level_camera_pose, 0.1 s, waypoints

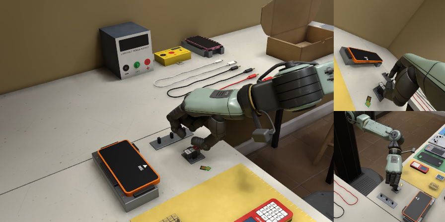R 22 420 558, -35 92 19, -81 -40 42, 3, tips 22 40 129, 24 73 131, 8 52 89, -13 48 80. Camera 461, -3 52 85, 100 6 0
R505605390465592519419460542003t500500500i500500500m500500500r500500500

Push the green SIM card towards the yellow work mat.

R506605386460591508410459518003
